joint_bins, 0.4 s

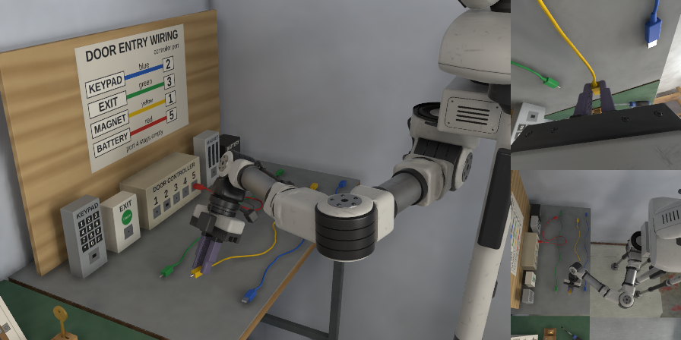R joints -84 91 96 120 -60 -97 -113, 645 282 58, 10 50 -86, -98 22 1, 15. Torso joints 662. Base. Camera 84 1038 692, 45 -80 -40, -87 -49 0

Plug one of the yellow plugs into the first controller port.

145 139 120 125 122 160 191 0 126 128 128 128
